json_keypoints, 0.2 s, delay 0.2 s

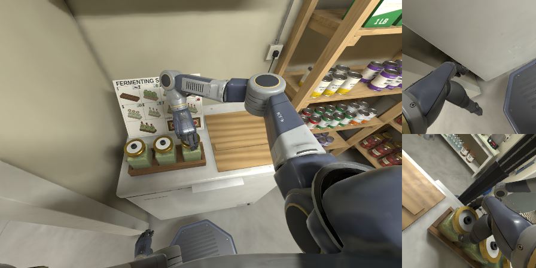R 457 -61 1006, 0 1 -100, -99 -12 0, 74, tips 15 4 124, 23 93 126, 6 93 125, -10 43 56, -22 41 51. L 171 236 521, 0 0 -100, -100 1 0, 96, tips 15 12 123, 21 -106 124, 4 -106 125, -13 -107 122, -28 -104 102. Base. Head -14 52. Camera 106 -18 1483, 60 -15 -79, -25 -97 0
{"right": {"points": [457.3, -61.7, 1126.3, 503.3, -55.2, 1006.2, 410.5, -66.7, 1006.5], "thumb": [15.5, 4.4, 124.4], "index": [23.3, 93.2, 125.8], "middle": [6.2, 92.7, 125.3], "ring": [-9.8, 43.0, 55.7], "little": [-22.0, 41.5, 50.7]}, "left": {"points": [171.0, 236.3, 640.7, 113.3, 236.9, 520.6, 229.3, 236.0, 520.8], "thumb": [15.1, 12.0, 123.1], "index": [21.1, -105.7, 124.2], "middle": [4.0, -106.2, 125.3], "ring": [-12.5, -106.9, 121.5], "little": [-28.1, -104.4, 102.2]}, "base": [0.0, 0.0, 0.000], "head": [-0.250, 0.901]}

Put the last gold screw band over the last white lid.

{"right": {"points": [457.3, -62.3, 1125.7, 495.9, -62.4, 1005.6, 417.8, -60.5, 1005.9], "thumb": [16.2, 33.4, 121.4], "index": [22.3, 79.2, 125.9], "middle": [6.2, 77.7, 123.3], "ring": [-9.9, 43.1, 55.3], "little": [-21.5, 41.1, 50.8]}, "left": {"points": [171.0, 236.2, 640.8, 113.2, 236.8, 520.7, 229.2, 236.0, 520.9]}, "base": [0.0, -0.1, 0.000], "head": [-0.248, 0.900]}
